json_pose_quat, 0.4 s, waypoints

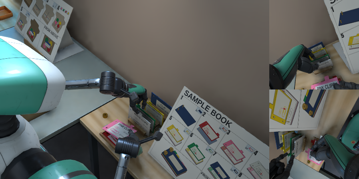R 480 27 75, 53 81 -25, 11 -36 -93, 0, tips 15 39 124, 21 51 126, 4 51 125, -12 48 122, -27 49 109. L 567 72 118, 11 -17 -98, -99 -7 -10, 7, tips 15 -31 125, 15 -63 126, 7 -44 74, -10 -40 66, -21 -39 59. Base. Camera -54 -510 1000, 52 52 -68, 73 -68 4
{"right": {"position": [0.480, 0.027, 0.075], "rotation": [0.554, -0.784, 0.111, -0.258], "gripper": 0.000, "thumb": [0.015, 0.039, 0.124], "index": [0.021, 0.051, 0.126], "middle": [0.004, 0.051, 0.125], "ring": [-0.012, 0.048, 0.122], "little": [-0.027, 0.049, 0.109]}, "left": {"position": [0.567, 0.072, 0.118], "rotation": [0.025, 0.725, -0.682, 0.097], "gripper": 0.007, "thumb": [0.015, -0.031, 0.125], "index": [0.015, -0.063, 0.126], "middle": [0.007, -0.044, 0.074], "ring": [-0.010, -0.040, 0.066], "little": [-0.021, -0.039, 0.059]}, "base": [0.000, 0.000, 0.000]}

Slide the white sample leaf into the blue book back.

{"right": {"position": [0.481, 0.026, 0.071], "rotation": [0.557, -0.783, 0.109, -0.253], "thumb": [0.016, 0.052, 0.120], "index": [0.020, 0.042, 0.122], "middle": [0.004, 0.049, 0.124], "ring": [-0.012, 0.046, 0.121], "little": [-0.027, 0.050, 0.109]}, "left": {"position": [0.567, 0.072, 0.111], "rotation": [0.026, 0.725, -0.682, 0.097], "thumb": [0.014, -0.032, 0.124], "middle": [0.007, -0.043, 0.073], "little": [-0.022, -0.039, 0.059]}}
